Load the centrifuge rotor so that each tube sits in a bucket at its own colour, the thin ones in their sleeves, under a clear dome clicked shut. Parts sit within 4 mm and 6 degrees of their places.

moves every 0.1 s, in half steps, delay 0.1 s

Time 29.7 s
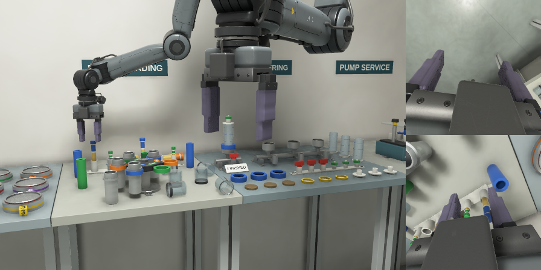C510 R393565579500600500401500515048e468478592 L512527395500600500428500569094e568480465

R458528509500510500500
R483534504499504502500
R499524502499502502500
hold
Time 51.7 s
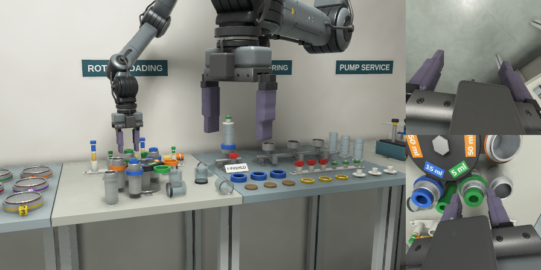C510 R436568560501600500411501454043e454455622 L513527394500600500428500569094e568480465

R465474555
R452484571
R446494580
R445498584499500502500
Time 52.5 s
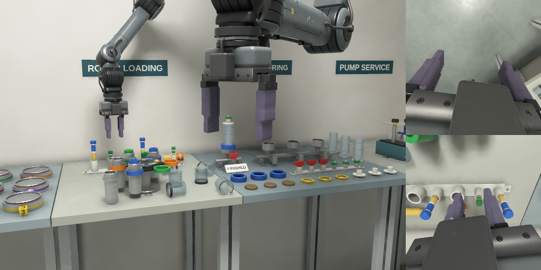C510 R415564592500600499411500454034e447438631 L512527395500600500428500569094e568480465

R471556546
R487556523
R495542507
R500522500502500501500
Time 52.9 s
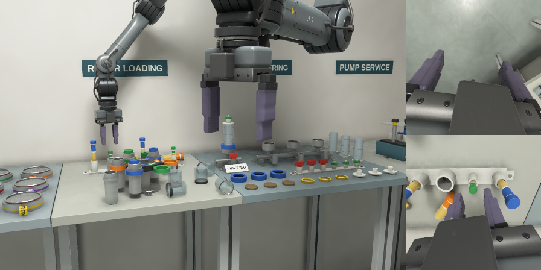C510 R410574601500600499411500454034e449447625 L513527394500600500428500569094e568480465

hold
R500500500
hold
hold
hold
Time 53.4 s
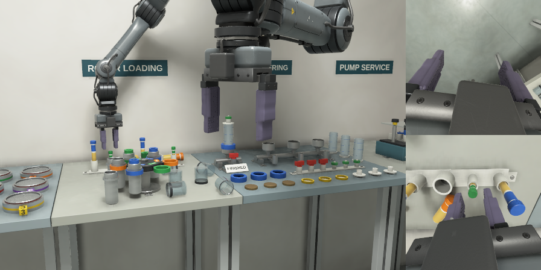C510 R410576601500600500411500454034e449448625 L512527395500600500428500569094e568480465

R500512500
R502524501
R502528501
R499524502500500500477
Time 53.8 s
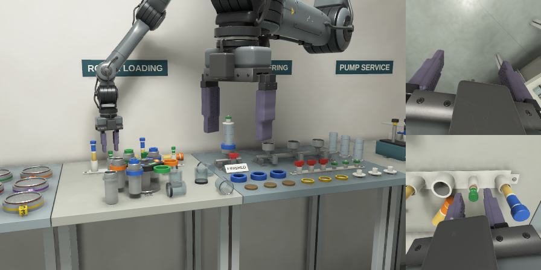C510 R410580601500600500411500454034e450451622 L513527395500600500428500569094e568480465

R500516500
R500508500
R502504501
hold
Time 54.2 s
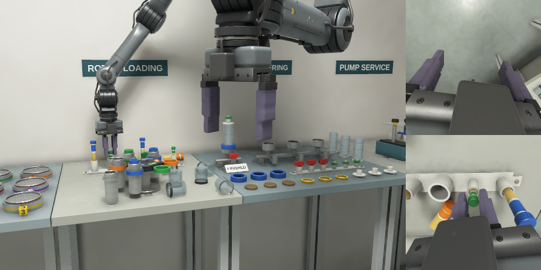C510 R410583601500600500411500454015e450453621 L512527395500600500428500569094e568480465

hold
hold
R500500500500500500495
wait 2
R500478500
R501454498
R500428500
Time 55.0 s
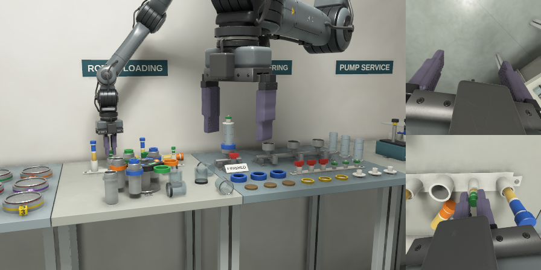C510 R410579601500600500411500454015e449449624 L513527394500600500428500569094e568480465

R501410496500500500500
R506402490
R516404476e477414532
R529416455
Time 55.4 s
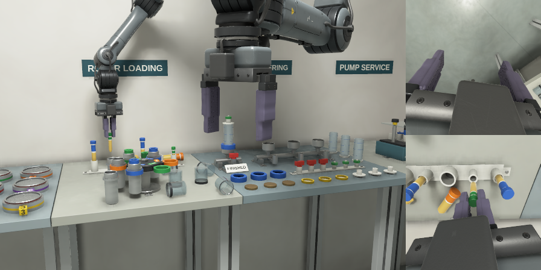C510 R411559599500600500411500454015e445430634 L512527395500600500428500569094e568480465

R539432440
R545454432
R544476434
R535490445
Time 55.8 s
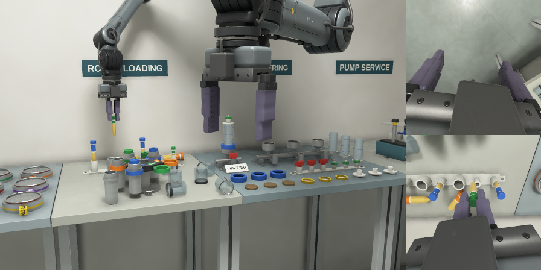C510 R420546586500600500411500454015e442424634 L512527395500600500428500569094e568480465

R529498455
R533502451
R540504438
R546508428
